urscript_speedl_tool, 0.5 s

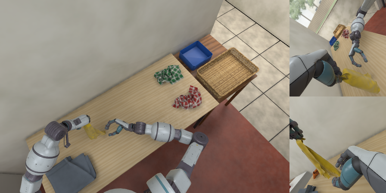R -329 1361 364, -82 33 -46, -49 -1 87, 38, tips 22 29 153, 30 87 154, 6 87 154. L -444 1141 364, -19 94 29, -82 1 -57, 0, tips 21 -46 154, 30 -63 155, 11 -62 155. Base. Camera 1500, -3 90 43, 100 4 0

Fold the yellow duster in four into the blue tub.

speedl(in_tool([-0.005, -0.010, 0.065, -0.32, 0.18, 0.09]), a=5) # right
rq_move(175) # right
set_thumb([0.000, 0.000, 0.000]) # right
set_index([0.000, 0.000, 0.000]) # right
set_middle([0.000, 0.000, 0.000]) # right
speedl(in_tool([0.000, 0.000, 0.000, 0.00, 0.00, 0.00]), a=5) # left
rq_move(255) # left
set_thumb([0.000, 0.000, 0.000]) # left
set_index([0.000, 0.000, 0.000]) # left
set_middle([0.000, 0.000, 0.000]) # left
set_base([0.000, 0.000, 0.000])
